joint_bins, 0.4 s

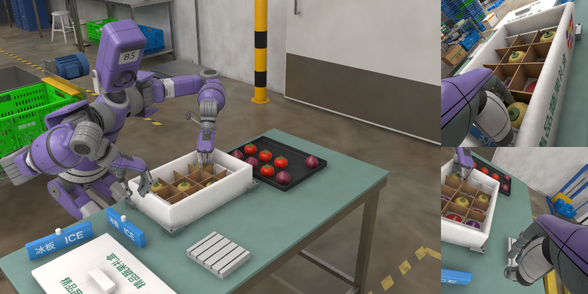R joints 145 79 -84 88 117 -87 -37, 479 -391 232, 0 0 -100, 62 78 0, 14, tips 15 32 124, 21 62 125, 4 62 125, -13 62 122. L joints 123 58 -92 127 90 -51 5, 425 76 58, -8 -4 -100, -43 90 0, 27, tips 15 -18 124, 15 -75 125, 6 -45 63, -10 -43 56. Torso joints 300. Base. Camera 1194 -1212 905, -42 79 -46, 89 45 -4

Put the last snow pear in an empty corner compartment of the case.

128 128 128 128 128 128 128 37 128 128 128 128 128 128 128 128 128 128 128 128 129 128 129 128 130 127 128 81 127 136 129 127 120 129 128 128 128 128 128 128 128 128 128 128
